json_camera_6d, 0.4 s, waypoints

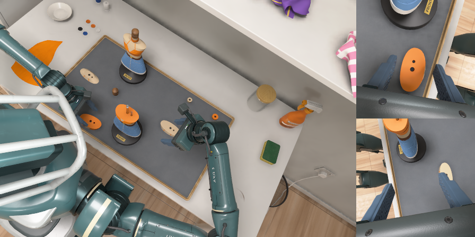R -22 44 870, -58 3 81, 52 -75 40, 74. L -348 -10 1022, 29 54 79, -41 82 -40, 61. Base. Camera 1074, 18 -36 -92
{"right": {"position": [-0.022, 0.044, 0.870], "rotation": [-0.623, -0.657, -0.424, 0.520, -0.753, 0.402], "gripper": 0.074}, "left": {"position": [-0.348, -0.010, 1.022], "rotation": [0.863, 0.210, -0.460, -0.414, 0.816, -0.404], "gripper": 0.061}, "base": [0.000, 0.000, 0.000]}

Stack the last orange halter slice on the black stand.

{"right": {"position": [-0.022, 0.044, 0.870], "rotation": [-0.624, -0.657, -0.424, 0.520, -0.753, 0.402], "gripper": 0.074}, "left": {"position": [-0.361, 0.013, 1.075], "rotation": [0.867, 0.204, -0.455, -0.405, 0.820, -0.405], "gripper": 0.061}, "base": [0.000, 0.000, 0.000]}
